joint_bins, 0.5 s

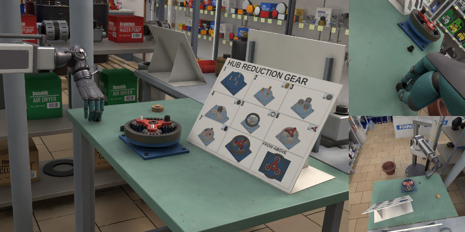R joints -54 86 49 -37 -88 95, 454 371 17, 1 0 -100, 78 -63 1, 8, tips 15 34 121, 21 61 122, 4 53 122, -12 53 120, -28 55 107. Torso joints 606. Base. Camera 982 -986 480, -17 94 -30, 98 19 5

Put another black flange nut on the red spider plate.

128 135 127 128 123 124 0 128 130 127 128 127 128 128 127 128 128 126 128 128 127 128 128 128 128 128
